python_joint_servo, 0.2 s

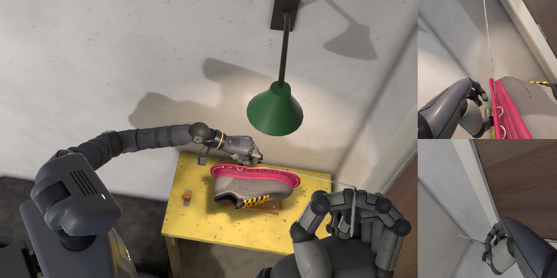R joints 139 36 -28 65 46 -59 133, 314 -368 1163, 29 52 80, 81 -58 8, 0, tips 16 39 106, 19 51 109, 6 43 69, -10 41 61, -21 39 56. L joints 34 35 -34 95 63 -36 -14, 636 111 209, 39 -39 -83, -65 53 -55, 5, tips 17 -32 106, 18 -62 108, 7 -43 74, -10 -41 66, -22 -39 60. Torso joints 768. Base. Camera 119 -448 1487, 28 47 -83, 87 -50 1
right.servo_j([2.428, 0.637, -0.489, 1.136, 0.799, -1.025, 2.324])
right.gripper.move(0.000)
right.move_thumb(0.016, 0.039, 0.106)
right.move_index(0.019, 0.051, 0.109)
right.move_middle(0.006, 0.043, 0.069)
right.move_ring(-0.010, 0.041, 0.061)
right.move_little(-0.021, 0.039, 0.056)
left.servo_j([0.591, 0.605, -0.598, 1.666, 1.099, -0.630, -0.239])
left.gripper.move(0.005)
left.move_thumb(0.017, -0.032, 0.106)
left.move_index(0.018, -0.062, 0.108)
left.move_middle(0.007, -0.043, 0.074)
left.move_ring(-0.010, -0.041, 0.066)
left.move_little(-0.022, -0.039, 0.060)
torso.move(0.768)
base.move(0.000, 0.000, 0.000)

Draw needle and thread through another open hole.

right.servo_j([2.453, 0.610, -0.485, 1.081, 0.754, -0.982, 2.346])
right.move_thumb(0.018, 0.044, 0.104)
right.move_index(0.020, 0.046, 0.106)
right.move_middle(0.006, 0.044, 0.069)
left.servo_j([0.591, 0.604, -0.598, 1.667, 1.097, -0.630, -0.237])
left.gripper.move(0.006)
left.move_middle(0.007, -0.044, 0.074)
left.move_little(-0.021, -0.039, 0.060)
